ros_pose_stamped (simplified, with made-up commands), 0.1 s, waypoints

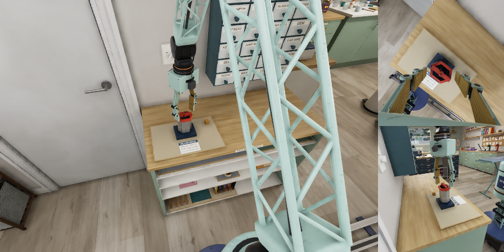R 744 39 174, 0 0 -100, 52 -85 0, 98. Camera 58 190 793, 67 -17 -72, -25 -97 0
pose: {position: {x: 0.7438, y: 0.0390, z: 0.1739}, orientation: {x: -0.963, y: -0.271, z: -0.002, w: 0.000}}
gripper: {position: 0.0980}

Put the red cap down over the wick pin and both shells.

pose: {position: {x: 0.7341, y: 0.0415, z: 0.2239}, orientation: {x: -0.961, y: -0.275, z: 0.001, w: 0.002}}
